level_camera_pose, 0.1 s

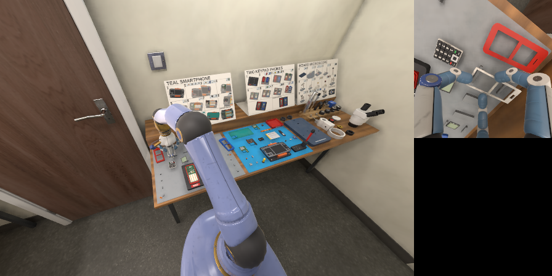R -211 619 531, 1 100 0, -34 0 94, 44, tips 0 -29 133, 27 15 133, -27 15 134. Base. Camera 648, 0 69 72, 100 0 0
R447655383501600500466500594044t500500500i500500500m500500500 B500500500

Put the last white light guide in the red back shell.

R448652382501600500466500594029i492499497m508499497
